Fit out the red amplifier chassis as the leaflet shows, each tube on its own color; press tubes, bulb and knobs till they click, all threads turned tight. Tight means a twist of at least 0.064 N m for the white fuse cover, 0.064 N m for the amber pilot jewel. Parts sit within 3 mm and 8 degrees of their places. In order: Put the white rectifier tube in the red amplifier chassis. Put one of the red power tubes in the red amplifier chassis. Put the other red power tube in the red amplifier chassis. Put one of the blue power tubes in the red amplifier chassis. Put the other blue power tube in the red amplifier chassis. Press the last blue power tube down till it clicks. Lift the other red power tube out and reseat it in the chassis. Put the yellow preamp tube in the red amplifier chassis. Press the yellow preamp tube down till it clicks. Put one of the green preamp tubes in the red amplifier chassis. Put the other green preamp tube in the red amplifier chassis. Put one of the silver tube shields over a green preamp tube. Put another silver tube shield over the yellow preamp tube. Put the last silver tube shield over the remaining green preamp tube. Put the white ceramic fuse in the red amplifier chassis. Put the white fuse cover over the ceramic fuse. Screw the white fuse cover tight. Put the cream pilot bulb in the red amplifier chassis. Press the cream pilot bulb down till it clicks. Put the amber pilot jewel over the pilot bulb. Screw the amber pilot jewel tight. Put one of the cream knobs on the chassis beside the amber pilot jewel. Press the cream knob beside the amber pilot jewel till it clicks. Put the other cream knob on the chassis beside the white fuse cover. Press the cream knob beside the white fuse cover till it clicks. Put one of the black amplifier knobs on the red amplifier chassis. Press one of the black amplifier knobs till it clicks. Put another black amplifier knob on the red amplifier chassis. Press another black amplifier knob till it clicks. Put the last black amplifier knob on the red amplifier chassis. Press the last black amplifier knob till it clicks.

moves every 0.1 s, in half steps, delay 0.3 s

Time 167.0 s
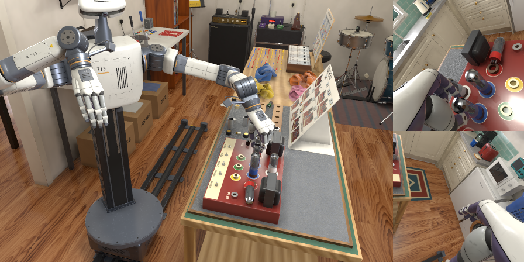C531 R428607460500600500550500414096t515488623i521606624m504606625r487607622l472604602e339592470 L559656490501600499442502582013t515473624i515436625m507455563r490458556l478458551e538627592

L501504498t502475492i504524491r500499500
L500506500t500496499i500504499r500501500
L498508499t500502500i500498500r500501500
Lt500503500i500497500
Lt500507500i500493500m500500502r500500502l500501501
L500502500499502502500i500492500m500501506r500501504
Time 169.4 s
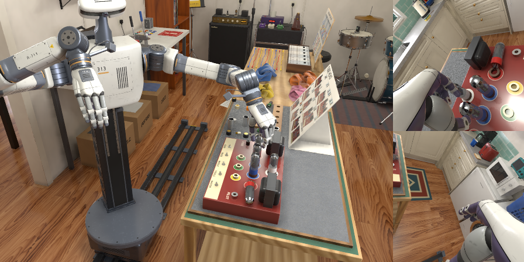C531 R428608460500600500550500414096t515488623i521606624m504606625r487607622l472604602e339592470 L558648489502600500445501584024t515480624i515426625m506456574r490460566l478461559e538624589

L479502435508534477500
L479508435508532477500
L479512435508532477500
L477520434507534479500
L478528437507534479500
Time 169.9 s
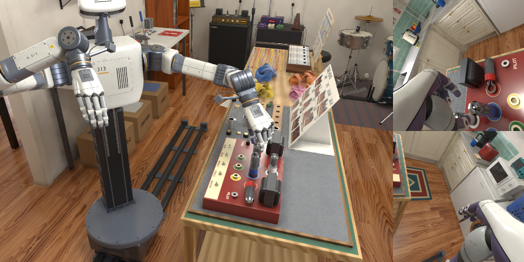C531 R428608459500600500550500414096t515488623i521606624m504606625r487607622l472604602e339592470 L554643474520598504470502595024t515480624i515426625m506456574r490460566l478461559e533620574

L478538437507534479500
L479548439507532479500
L481560446507528481500e470512460
L484564456506524483500
L491556471502516488500
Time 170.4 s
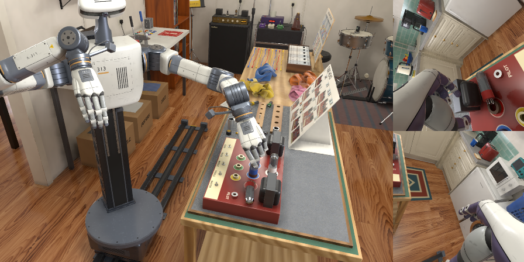C531 R428608460500600500550500413096t515488623i521606624m504606625r487607622l472604602e339592470 L549649457539592503499497600024t515480624i515426625m506456574r490460566l478461559e526620560

L495542485500510494500
L499522496
hold
hold
hold
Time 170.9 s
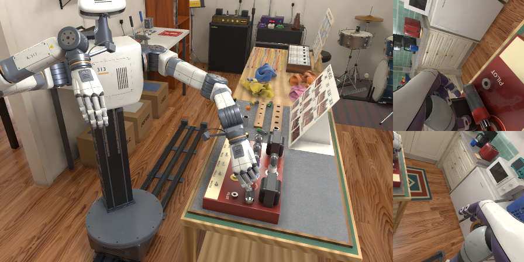C531 R428608459500600500550500414096t515488623i521606624m504606625r487607622l472604602e339592470 L546663447550586498517492598024t515480624i515426625m506456574r490460566l478461559e520624552

Lt500510500i500490500
Lt500522500i500478500
Lt500530499i500471499
hold
hold
hold
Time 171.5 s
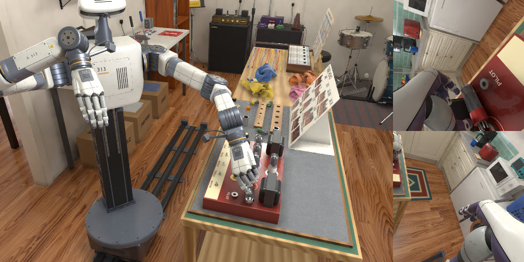C531 R428608460500600500550500414096t515488623i521606624m504606625r487607622l472604602e339592470 L546663447550586498517492598040t515490625i515415626m506456574r490460566l478461559e520625553

hold
hold
hold
L500498500
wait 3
L498500499
hold
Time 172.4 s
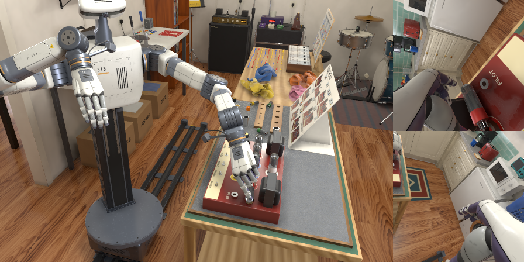C531 R428608460500600500550500414096t515488623i521606624m504606625r487607622l472604602e339592470 L546663447550586498517492598071t515512623i515397625m506456574r490460566l478461559e520624553

hold
hold
L500498500
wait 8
L497498501
hold
L500504500
L503520499503498499500
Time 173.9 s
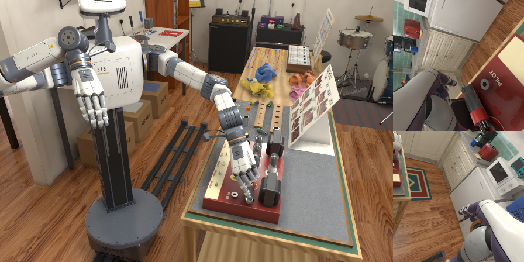C531 R428608460500600500550500414096t515488623i521606624m504606625r487607622l472604602e339592470 L546663447550586498517492598071t515512623i515397625m506456574r490460566l478461559e520624553

L503534497503496499500
L503540499
L501532498
L500516500
hold
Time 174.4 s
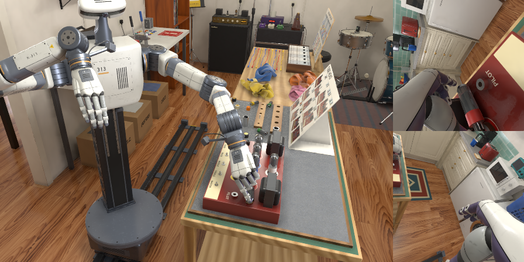C531 R428608460500600500550500413096t515488623i521606624m504606625r487607622l472604602e339592470 L546667447551586500515491598071t515512623i515397625m506456574r490460566l478461559e519626552

hold
hold
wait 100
Lt500491501i500505501
Li500505501
Lt500496501i500501500
